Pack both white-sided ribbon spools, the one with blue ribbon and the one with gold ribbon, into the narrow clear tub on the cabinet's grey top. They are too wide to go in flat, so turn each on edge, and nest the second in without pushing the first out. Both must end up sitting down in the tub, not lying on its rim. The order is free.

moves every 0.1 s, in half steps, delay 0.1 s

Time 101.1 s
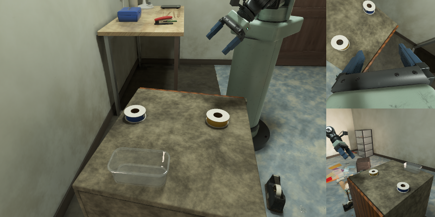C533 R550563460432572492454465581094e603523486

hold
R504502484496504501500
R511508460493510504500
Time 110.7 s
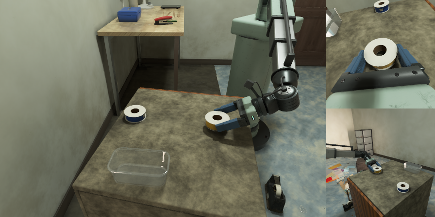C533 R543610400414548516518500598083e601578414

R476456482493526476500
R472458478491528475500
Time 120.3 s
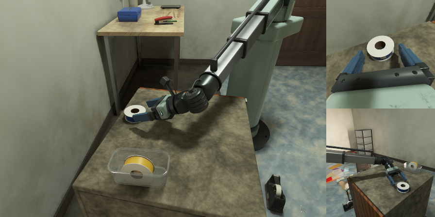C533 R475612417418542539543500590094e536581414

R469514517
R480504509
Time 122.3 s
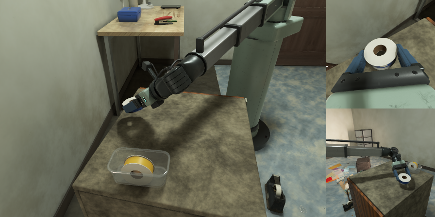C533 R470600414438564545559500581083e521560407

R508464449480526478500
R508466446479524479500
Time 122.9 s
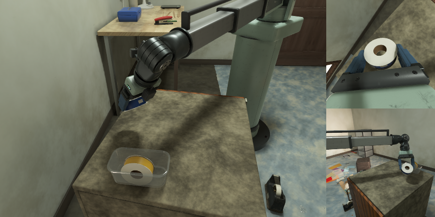C533 R473590397468585541579500561083e507539393

R512482436473524485500
R511484435473526485500
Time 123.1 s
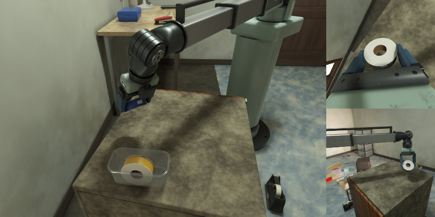C533 R474587391477591536584500554083e503535389

R512484433472526486500
R511488435472526486500
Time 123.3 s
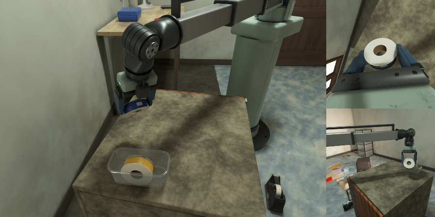C533 R475585384485595528589500546083e500531387

R511492438472524489500
R508494438470524490500
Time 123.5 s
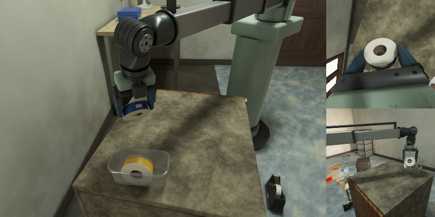C533 R476584377492598520593500537083e497528385

R511494441469524492500
R510496445470526493500
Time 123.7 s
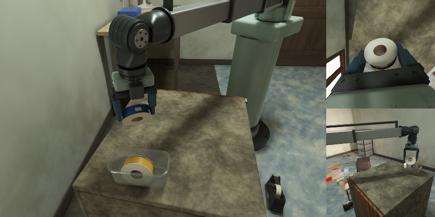C533 R477583370497599510596500529083e495527384

R508498452469526495500
R508500455469524495500
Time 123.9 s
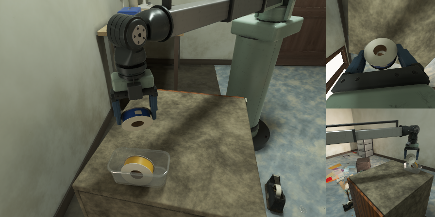C533 R478583365500600499598500520083e495526384

R507502462469524497500
R504506465469524500500
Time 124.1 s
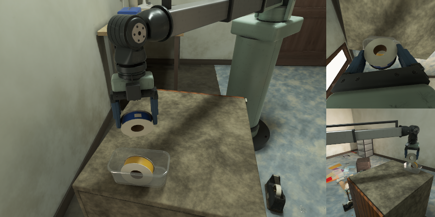C533 R479583360502599488599500511083e495526386

R504508473469526500500
R504508479470524502500
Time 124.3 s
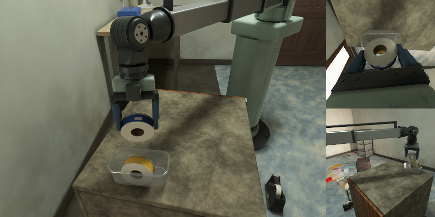C533 R480584356500597477600500502083e496528388

R503508489473522502500
R500508494479516502500
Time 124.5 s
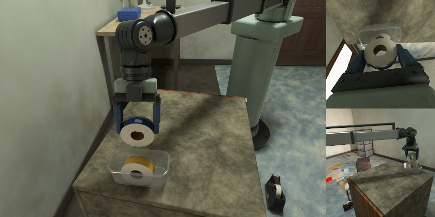C533 R480584354497594467600500493082e498530391

R499504499489510503500
R500500500496504501500
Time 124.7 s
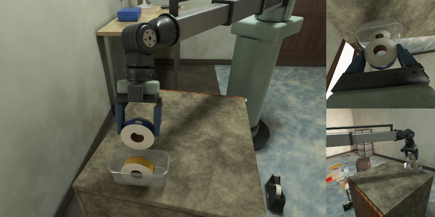C533 R480585353495591460599500486082e500533395

hold
R500500500
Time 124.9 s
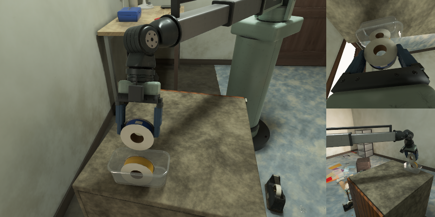C533 R480585353493591458599500484082e501533396

R500502500
R500514500
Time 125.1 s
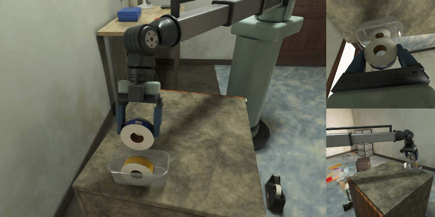C533 R480585353493591458599500484082e501533396

R499530499
R499546499
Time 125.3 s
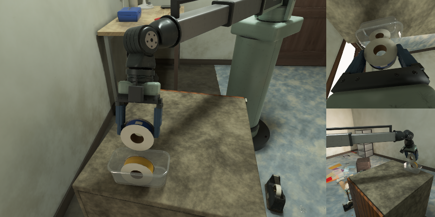C533 R480586353493591458599500484082e501534396

R500556500
R501560499
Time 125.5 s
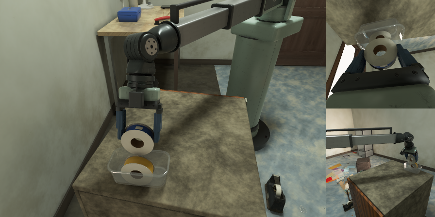C533 R480591353493591458599500485082e500538395

R500556497
R499554496
